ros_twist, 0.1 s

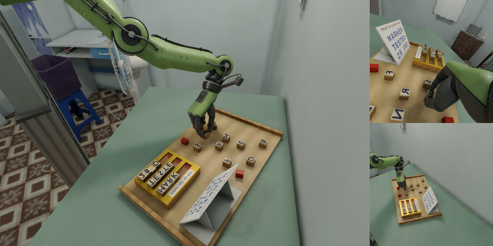R 355 -494 873, -3 -22 -98, -100 -4 4, 6, tips 15 32 124, 16 64 125, 6 43 68, -10 40 60. Base. Camera 46 -919 1361, 37 67 -64, 84 -54 -8

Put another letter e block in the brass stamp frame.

twist: {linear: {x: -0.021, y: -0.143, z: 0.086}, angular: {x: -0.19, y: -0.08, z: 0.70}}
gripper: {position: 0.000}
thumb: {thumb_x: 0.000, thumb_y: 0.000, thumb_z: 0.000}
index: {index_x: 0.000, index_y: 0.000, index_z: 0.000}
middle: {middle_x: 0.001, middle_y: 0.001, middle_z: -0.018}
ring: {ring_x: 0.000, ring_y: 0.010, ring_z: -0.013}
cmd_vel: {linear: {x: 0.000, y: 0.000}, angular: {z: 0.00}}
